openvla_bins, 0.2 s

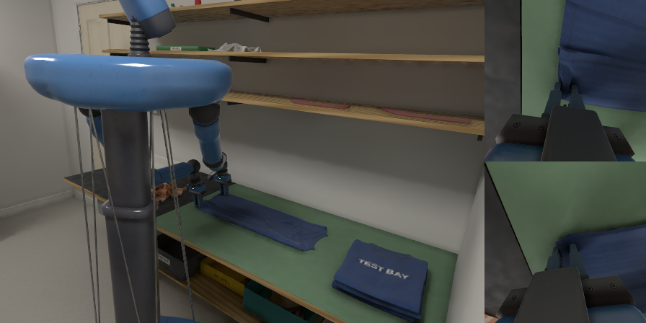R -106 190 1874, 9 94 32, 80 13 -59, 20. L -235 236 1711, 9 94 33, 80 13 -59, 19. Base. Camera 758, 4 -95 -30

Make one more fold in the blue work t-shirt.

129 129 127 129 128 128 42 129 128 127 128 128 128 42 128 128 128
